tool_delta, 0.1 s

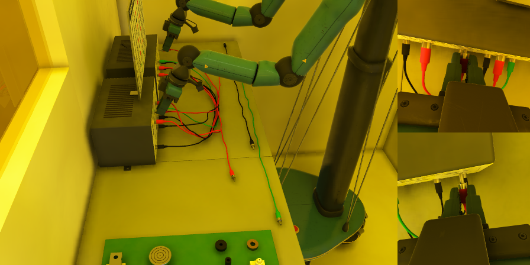R -160 774 1581, -41 91 -2, -5 0 100, 12. L -145 773 1099, -46 89 -2, -6 0 100, 12. Base. Camera 895, -1 62 78, 100 2 0

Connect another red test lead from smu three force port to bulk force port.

R505499502500500500494 L501500501500501500494 B500500500
